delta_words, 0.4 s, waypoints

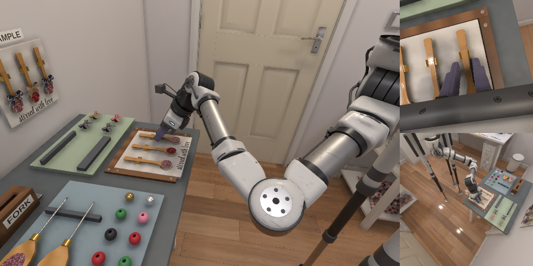R -106 425 596, -54 84 8, 14 -1 99, 22. Base. Camera 452, 4 57 82, 100 -7 0

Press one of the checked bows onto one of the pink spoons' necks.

R left 36 up 43 away 5 tipaway 0 open 32 B500500500
